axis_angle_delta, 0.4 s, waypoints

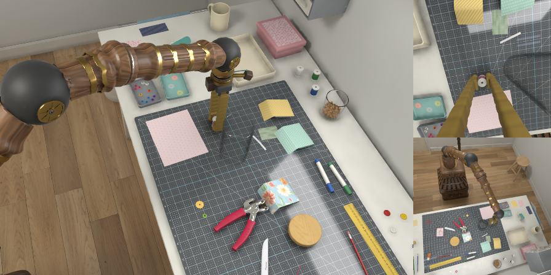R 1068 380 39, 0 0 -100, -4 -100 0, 23. Camera 685 -383 1167, 24 52 -82, 94 -34 5

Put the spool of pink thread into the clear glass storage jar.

position: 0.1 -0.8 14.3; rotation: 0.01 0.04 -1.00 3.4; gripper: 1.8
